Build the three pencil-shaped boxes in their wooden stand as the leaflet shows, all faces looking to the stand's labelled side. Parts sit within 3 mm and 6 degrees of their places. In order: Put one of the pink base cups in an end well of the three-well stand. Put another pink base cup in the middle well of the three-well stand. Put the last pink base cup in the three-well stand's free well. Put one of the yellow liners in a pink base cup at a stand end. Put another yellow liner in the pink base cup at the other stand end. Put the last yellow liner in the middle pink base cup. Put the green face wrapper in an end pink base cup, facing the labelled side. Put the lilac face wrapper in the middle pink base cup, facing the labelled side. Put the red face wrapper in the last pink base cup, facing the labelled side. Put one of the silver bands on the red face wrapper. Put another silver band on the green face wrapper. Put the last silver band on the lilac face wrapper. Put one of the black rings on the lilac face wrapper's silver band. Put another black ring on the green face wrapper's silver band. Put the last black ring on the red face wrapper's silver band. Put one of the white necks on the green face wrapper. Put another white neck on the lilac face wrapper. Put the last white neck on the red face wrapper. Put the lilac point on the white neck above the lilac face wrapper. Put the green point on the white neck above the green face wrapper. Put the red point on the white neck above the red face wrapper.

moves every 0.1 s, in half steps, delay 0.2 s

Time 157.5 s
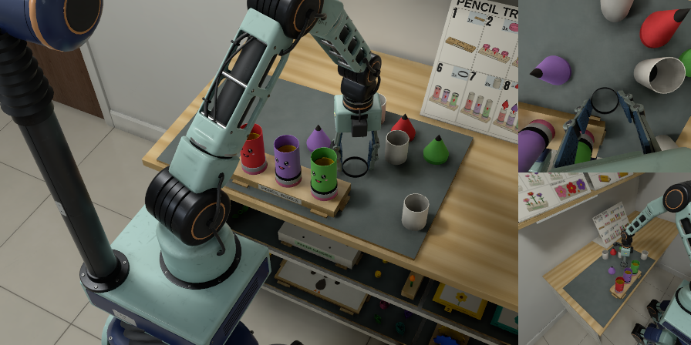C548 R535786512500600500600500501059e500648469

R476396501498488501500
R456402502500476500500
R435414503498466501500
R412438503498456501500
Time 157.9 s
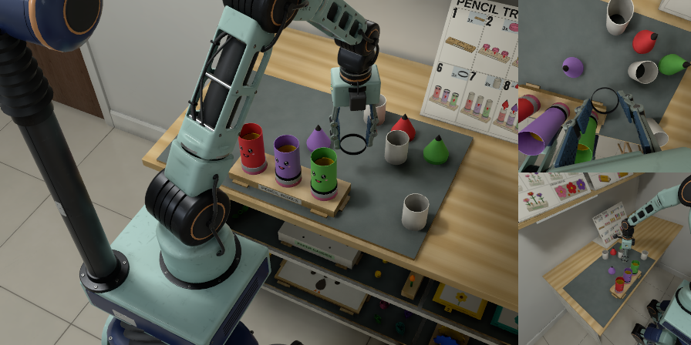C548 R533765513500600500600500505059e491638460

R398462506498448501500
R391482505498444501500
R391494505499444503500
R388500504499442503500
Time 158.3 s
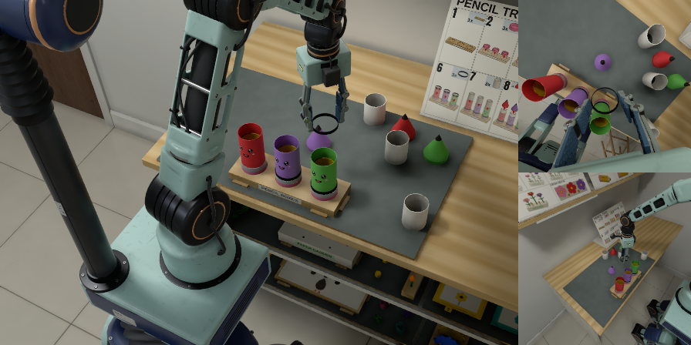C548 R515751514501600500593499536059e478630452

R391500505501444502500
R402500506501450502500
R415502504499456503500
R438504502499468503500
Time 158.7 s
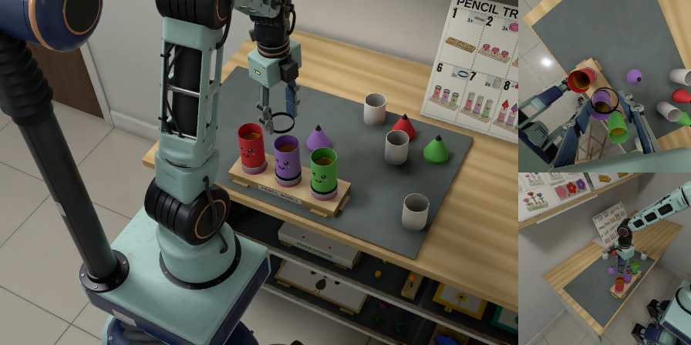C548 R491750515501600500570499571059e470627448

R467504501501484502500
R487508500501492502500
R496512502
R499510503
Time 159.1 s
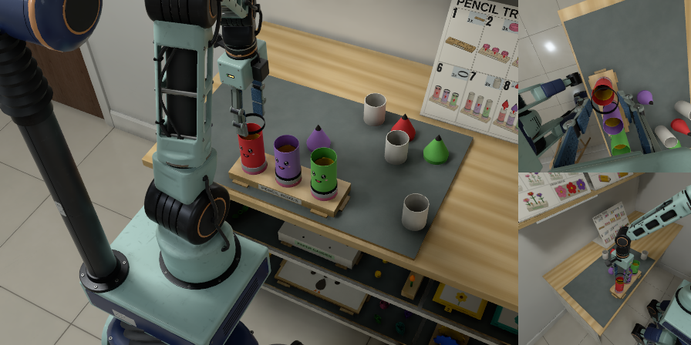C548 R477751515500600500551500586059e467626447

R500506500
hold
hold
hold
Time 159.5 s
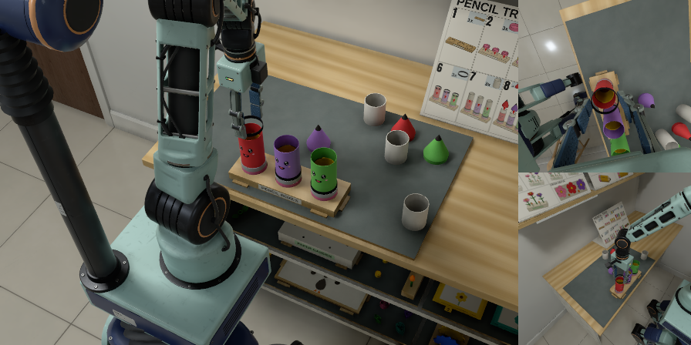C548 R476753516500600500549500587059e468627448

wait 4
R500506500
R497512499
R497514499
R498512501
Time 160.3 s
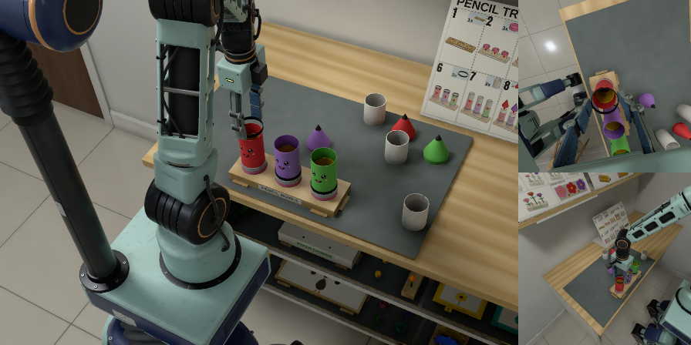C548 R476754515500600500549500587059e468627449

R500512500
R500510500
R500506500
hold
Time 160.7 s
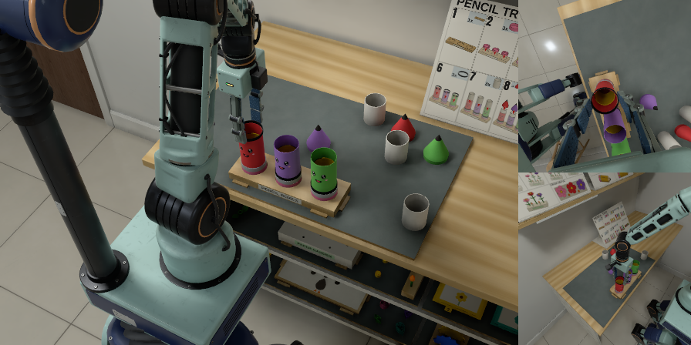C548 R476756515500600500549500587059e469628450

hold
hold
R500508500
R500516500
R500528500
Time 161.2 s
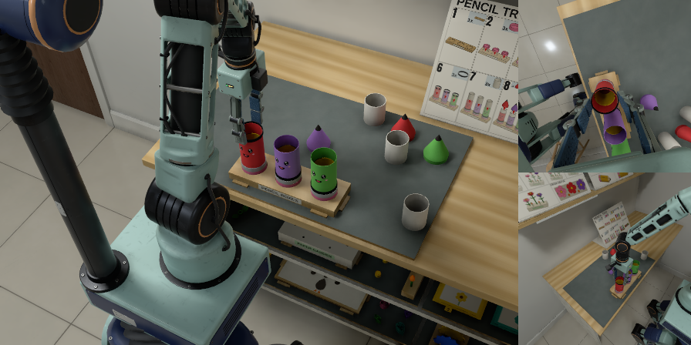C548 R476757516500600500549500587059e469628451

R499538498
R500548500
R500552500
R500550500
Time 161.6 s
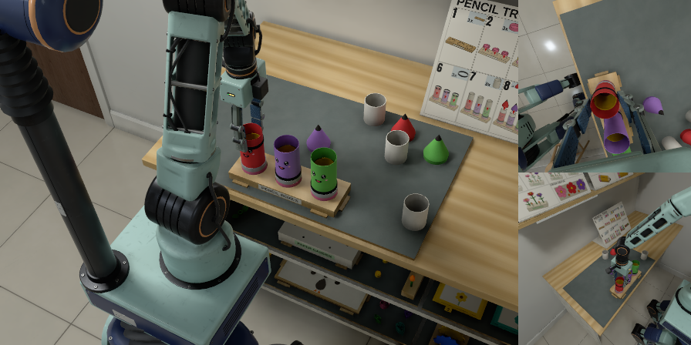C548 R476764515500600500549500587059e471629455

R500544500
R500536500
R500528500
R500520500
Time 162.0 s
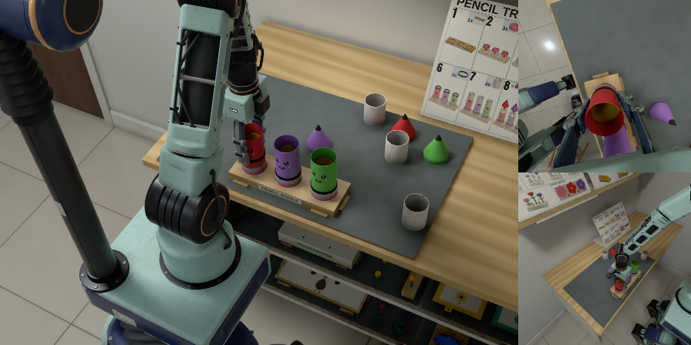C548 R476774516500600500549500587059e475633463

R500512500
R500506500
hold
hold
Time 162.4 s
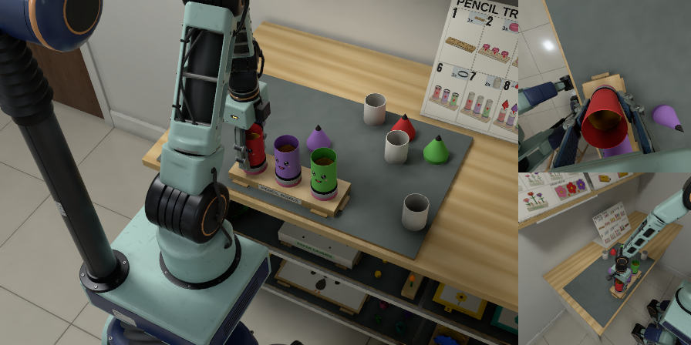C548 R476778516500600500549500587059e476635466

R500500500500500500513
hold
hold
hold
R500500500
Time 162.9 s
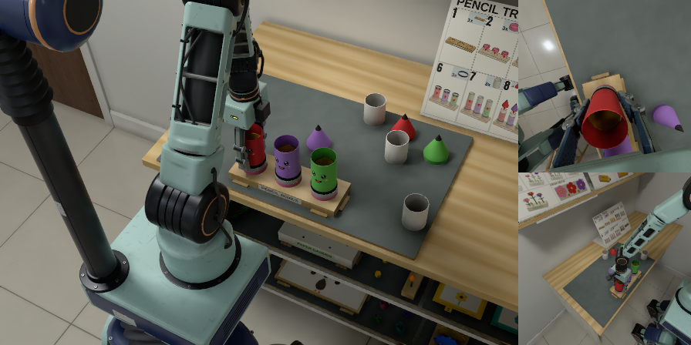C548 R476778516500600500549500587065e476635466

hold
R500494500
R500482500
R500456500
R500424500
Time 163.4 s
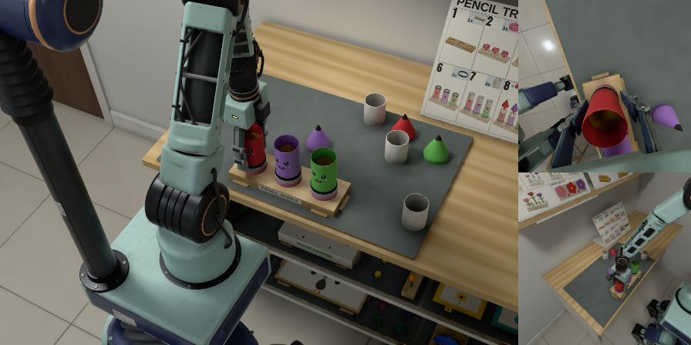C548 R476777516500600500549500587072e476635466

R502406499
R504408498
R515426495498508501496
R535454485498518501500
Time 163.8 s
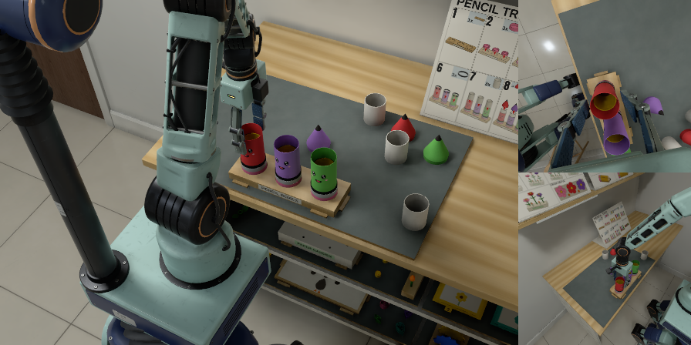C548 R476761515500600501549499587072e471630455

R559482471498530501500
R582496462500542500500
R593500454500550500500
R599500453497552499500
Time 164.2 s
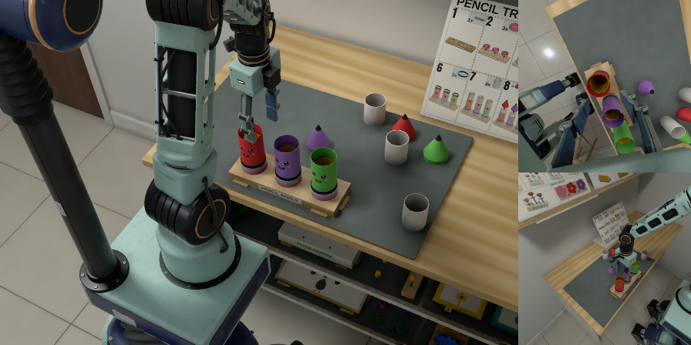C548 R486752511500600501563500578068e468626446

R598500454497550499500
R598500454499550498500
R597500452499550498500
R599500453499552498500
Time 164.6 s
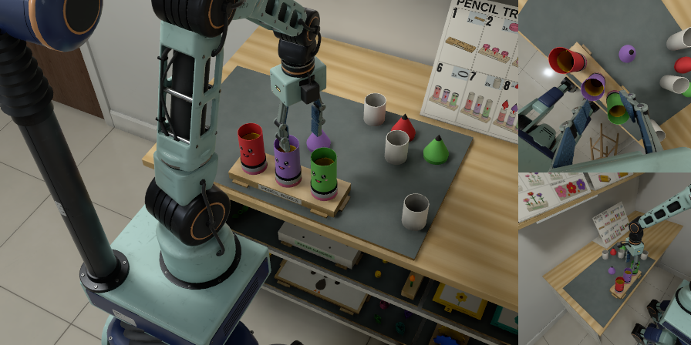C548 R507752501500600500588500548068e471626443

R600502455499552498500
R599500453499552498500
R599500453499552498500
R598500454499550498500
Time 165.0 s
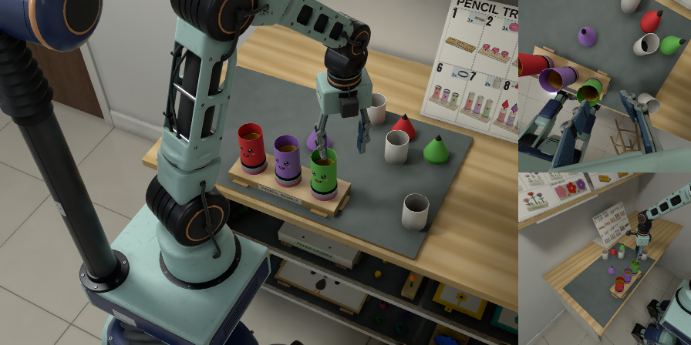C548 R528752490500600500599500511068e477628443

R598502454499550498500
R598502454500550500500
R587516459500544500500
R567540469499534498500
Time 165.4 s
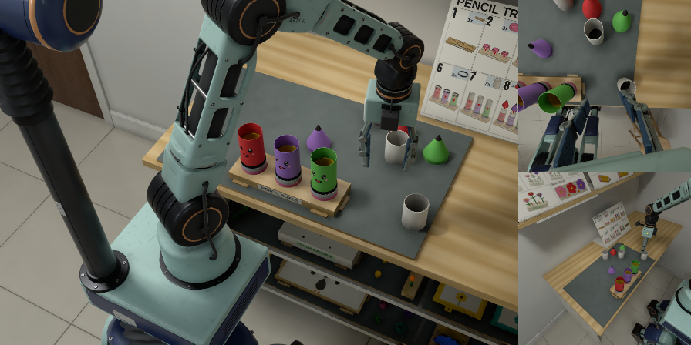C548 R550752480499600500596501472068e486631444

R543554479499524498500
R522556489499512498500
R507546496
R502530499501500497500
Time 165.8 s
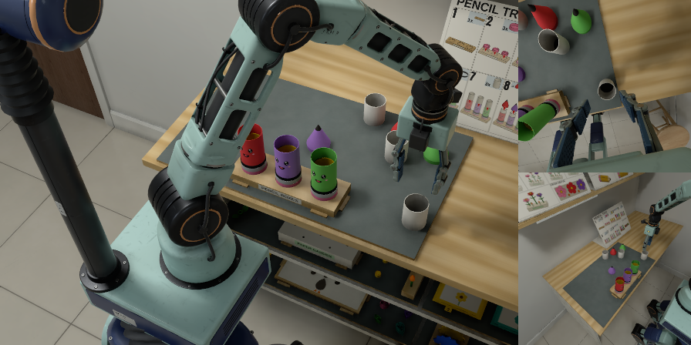C548 R563761473499600500587501451068e498637447

R500514500
R498506501
hold
hold
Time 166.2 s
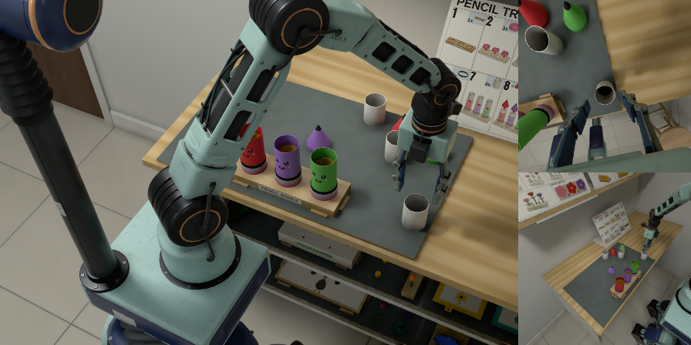C548 R563767473500600500587500450068e501639449

R500500500
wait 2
R502506499
R502514499
R502528499
R500540500
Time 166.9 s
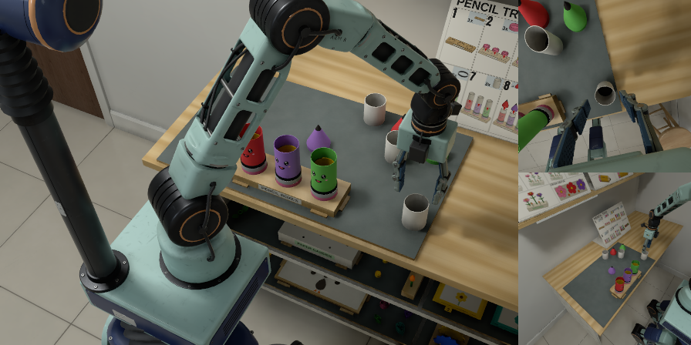C548 R563767473500600500587500451068e502639449

R500544500
R500538500
R500526500
R500516500
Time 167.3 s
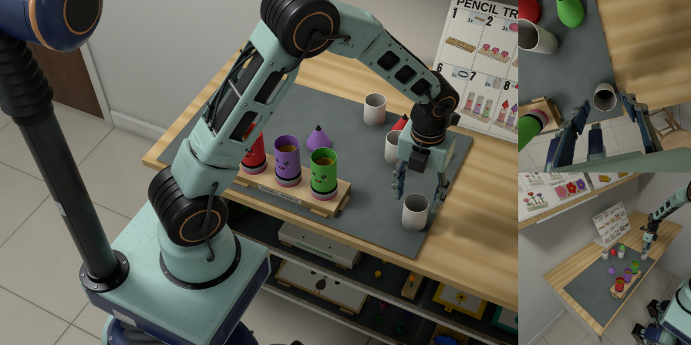C548 R563775473500600500587500451068e506643451

R500508500
hold
hold
R499500498500500500480
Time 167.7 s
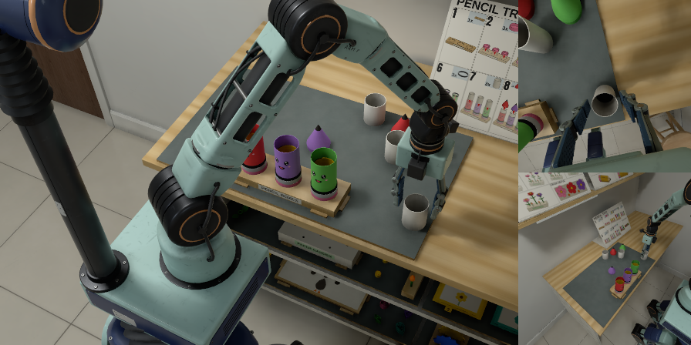C548 R563779473500600500587500451068e508645452

hold
R500500500
hold
hold
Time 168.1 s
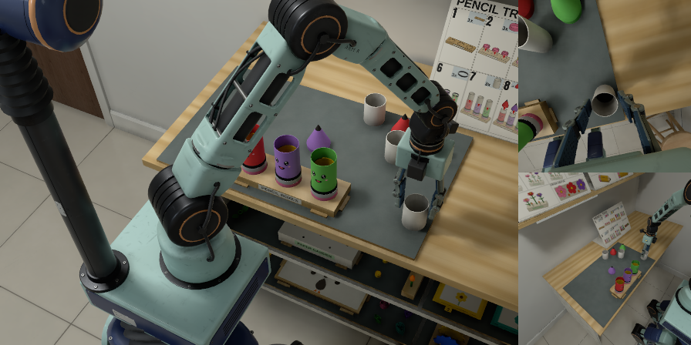C548 R563779473500600500587500451054e508645451

hold
R500488500
R496470502
R483442506
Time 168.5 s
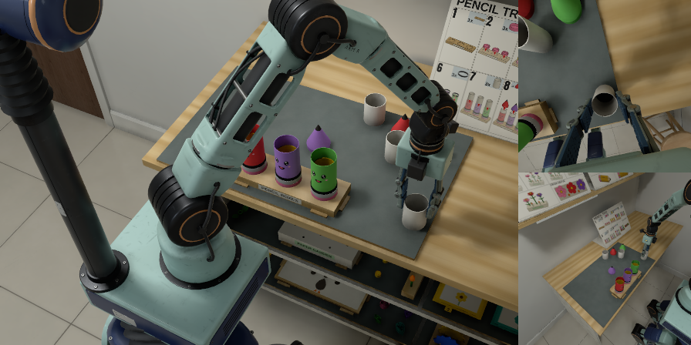C548 R563779473500600500587500451051e508645451

R470420512
R454412520
R439414526
R431422527
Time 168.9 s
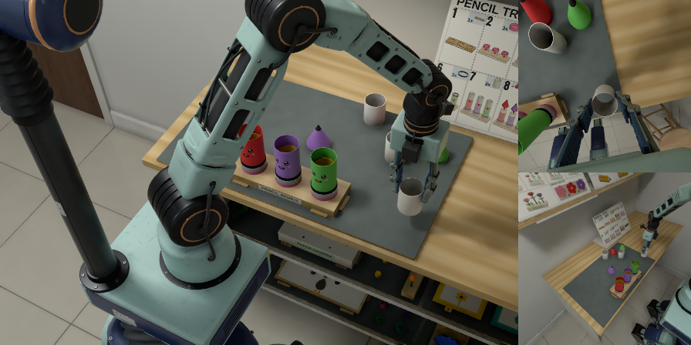C548 R559765475501600501587500450051e500639449

R427426529
R424430531
R420436533
R411456537
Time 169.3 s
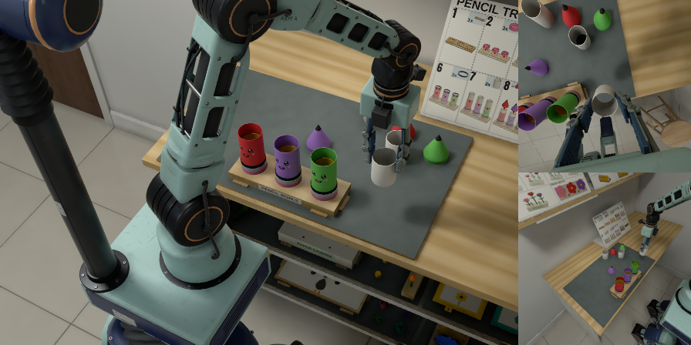C548 R544748481501600501587500450051e483630444

R408476539
R415492535
R426498530
R450504520
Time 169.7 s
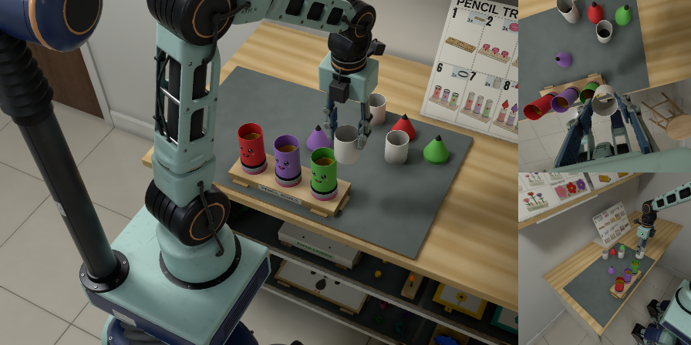C548 R525740489501600500587499450051e470625439

R475506512
R489510505
R496512502
hold
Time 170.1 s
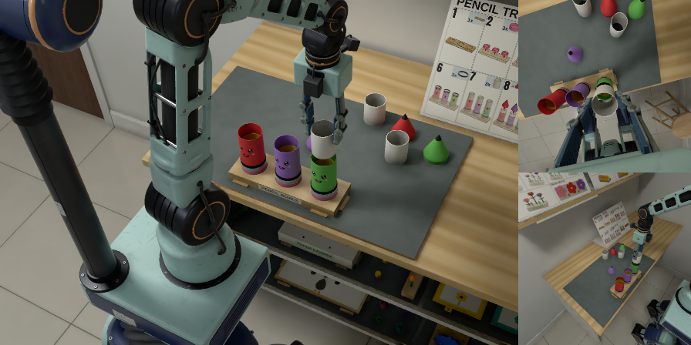C548 R516741493500600500587500450051e466625437

R500504500
R500502500
hold
hold
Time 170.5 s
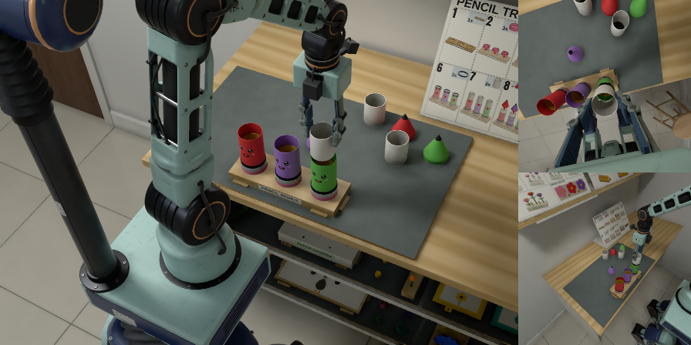C548 R515742493500600500587500450051e467625438

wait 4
R503506501
R503510501
R503512501
R502512499
R500512500
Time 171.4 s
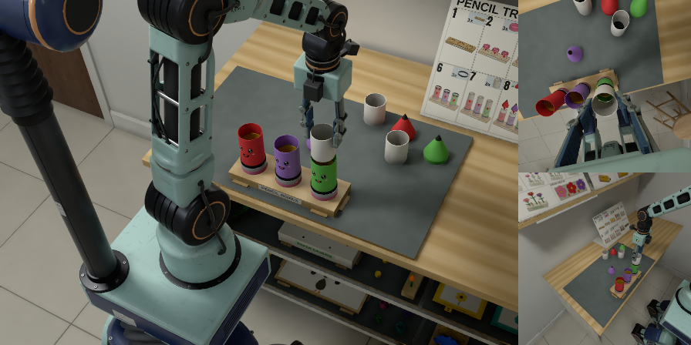C548 R516744493500600500587500451051e467625439

R500514500
R500518500
R500524500
R500526500
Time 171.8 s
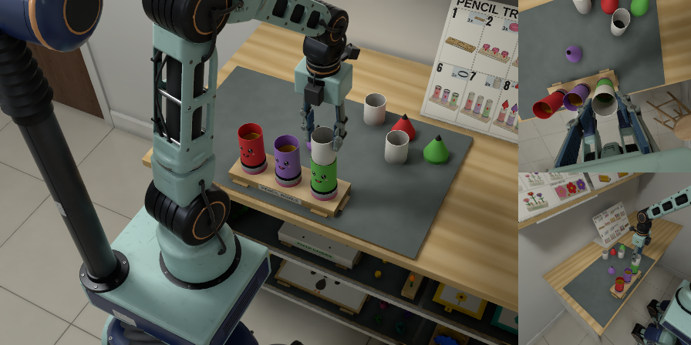C548 R516746493500600500587500450051e469625440

R500526500
R500520500
R500512500
R500506500
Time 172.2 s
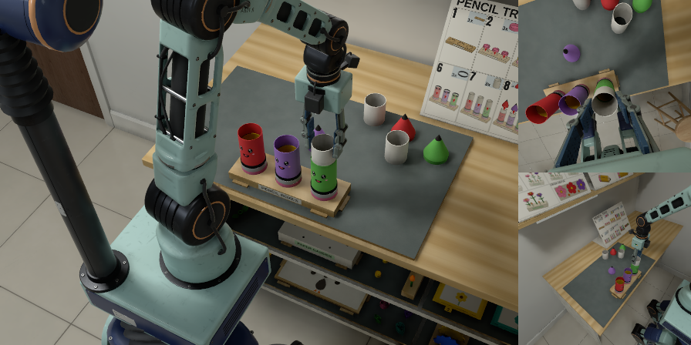C548 R516752493500600500587500451051e471626443

hold
hold
R500502500500500500513
hold
hold
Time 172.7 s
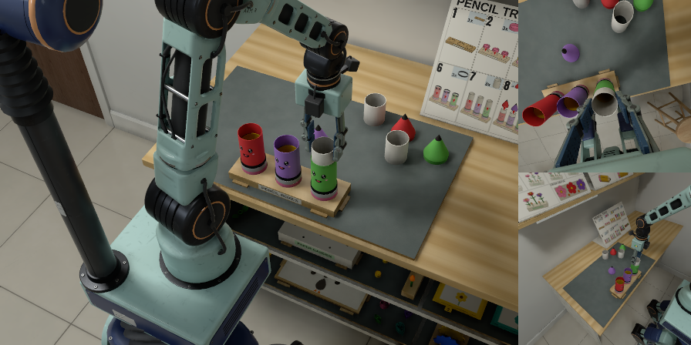C548 R516753493500600500587500451051e472626443

hold
hold
hold
R500492500
R500476500
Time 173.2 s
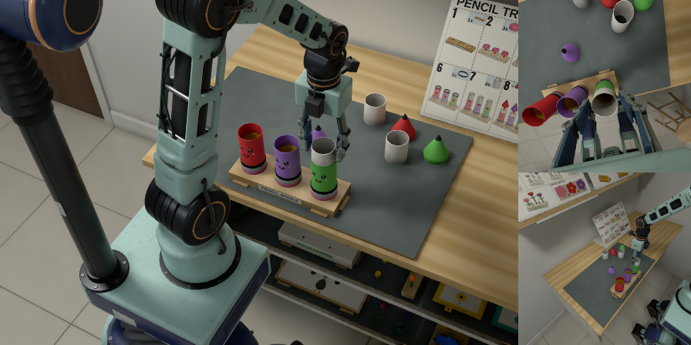C548 R516754493500600500587500451064e472627443

R501462502
R504454503
R517462512500500500504
R536480523
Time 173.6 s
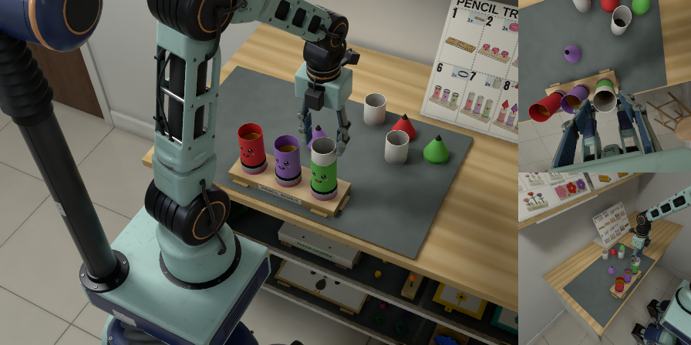C548 R516748494500600501587500451064e470626441

R559496538
R579500552
R589502559
R595502562
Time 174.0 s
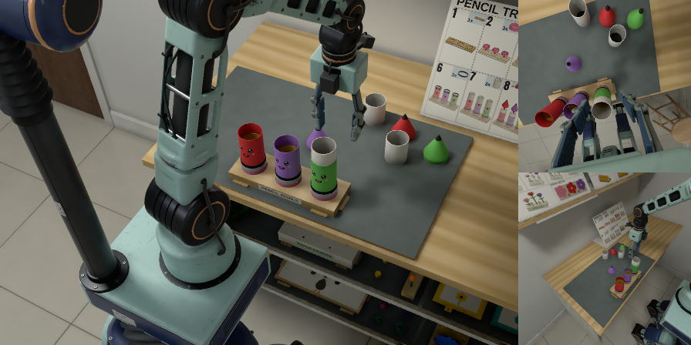C548 R526744500500600500587500451068e473627444

R593512561
R589526559
R579548552
R569574544
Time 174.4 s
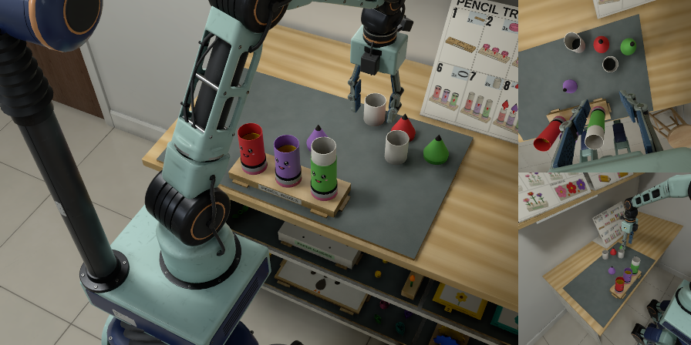C548 R546745512499600500587501451068e488635457

R546582531501500497500
R527576518
R511554508
R503532501
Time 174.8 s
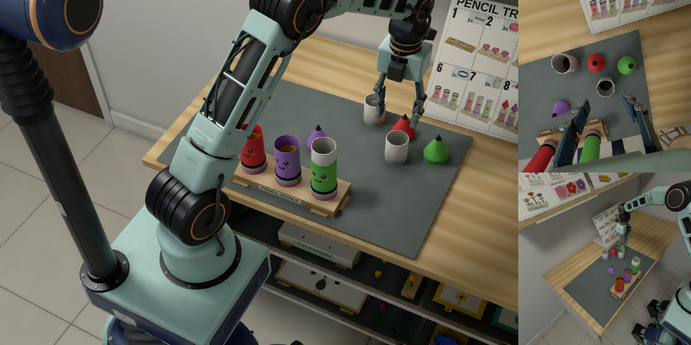C548 R559760521499600499587500451068e501648468

R500516500
R500508500
hold
R500500500
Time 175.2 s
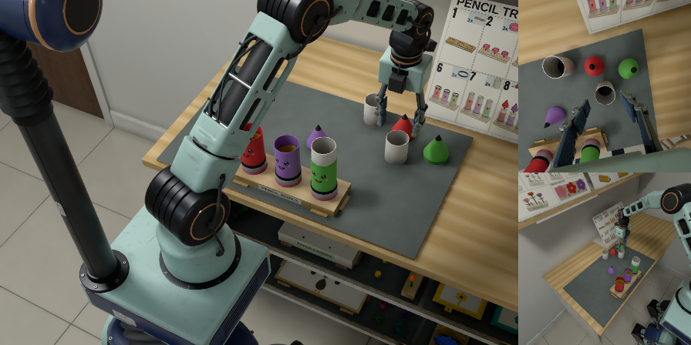C548 R560767521500600500587500451068e504652470

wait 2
R500506500
R502514499
R502528499
R500540500
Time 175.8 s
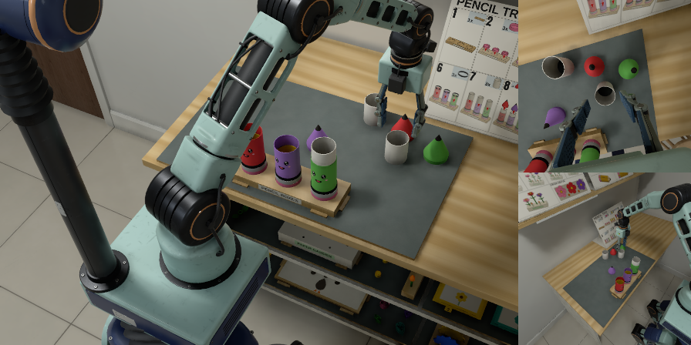C548 R560767521500600500587500451068e504652471

R499544498
R500538500
R500528500
R500516500
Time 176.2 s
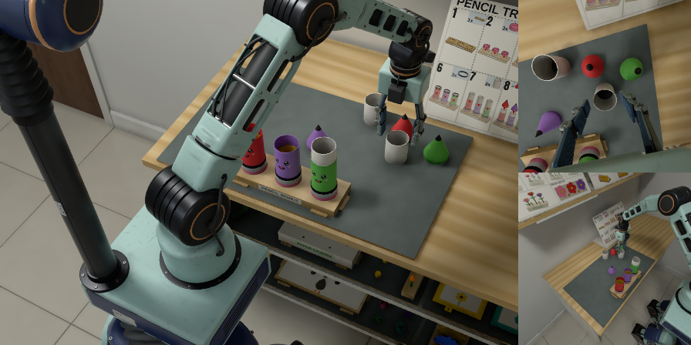C548 R560775521500600500587500451068e506655472

R500508500
hold
hold
R500500500500500500480
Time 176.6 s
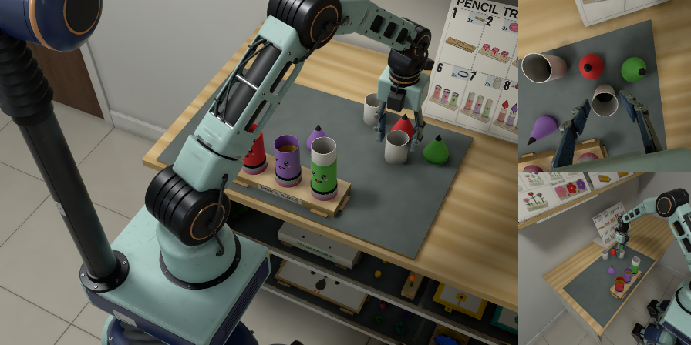C548 R560779521500600500587500451068e508657474

hold
hold
hold
hold
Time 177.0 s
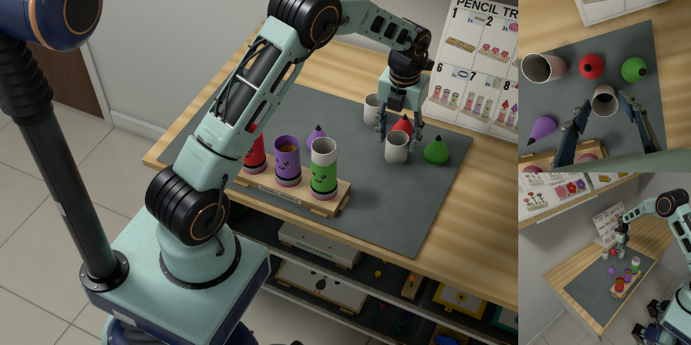C548 R560779521500600500587500451059e508657474

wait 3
R499488498
R495470498
R485442496
R470418493
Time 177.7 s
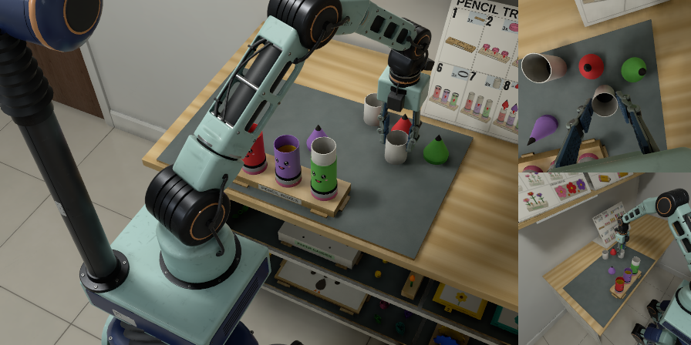C548 R560778521500600500587500451051e507657473

R451412486
R437418482
R429420482
R424422482
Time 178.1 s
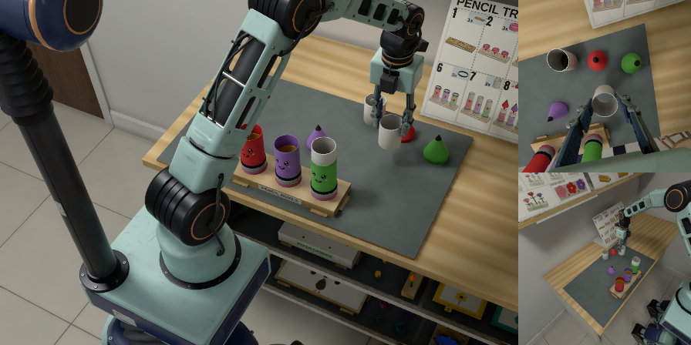C548 R554763519501600500587500451051e499647468

R423424480
R423424480
R425426479
R421430481
